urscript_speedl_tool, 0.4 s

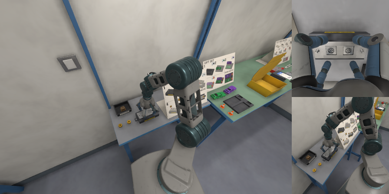R 9 695 487, 0 100 0, -94 0 34, 87, tips 0 -54 157, 53 0 157, 0 53 157, -53 0 157. Base. Camera 761, 0 74 67, 100 0 0

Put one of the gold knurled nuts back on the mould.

speedl(in_tool([0.109, 0.097, -0.060, -0.26, -0.20, -0.40]), a=5)
rq_move(115)
set_thumb([0.000, 0.000, 0.000])
set_index([0.000, 0.000, 0.000])
set_middle([0.000, 0.003, 0.000])
set_ring([-0.003, 0.000, 0.000])
set_base([0.000, 0.000, 0.000])
